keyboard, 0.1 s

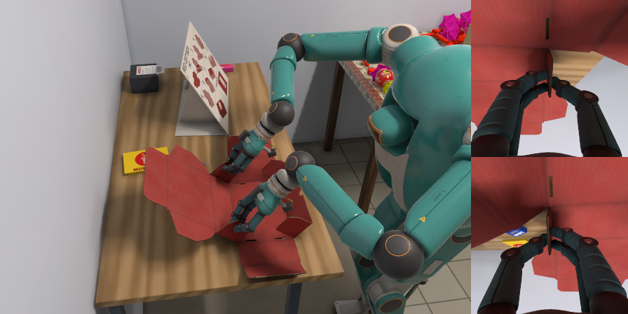R -23 837 1008, -63 77 -4, 10 3 -99, 0, tips 0 -7 145, 12 8 146, -12 8 146. L 4 838 771, -62 78 -9, 13 -1 -99, 0, tips 0 7 145, 12 -8 146, -12 -7 146. Base. Camera 915, 0 62 78, 100 0 0

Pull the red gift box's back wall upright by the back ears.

R> a1
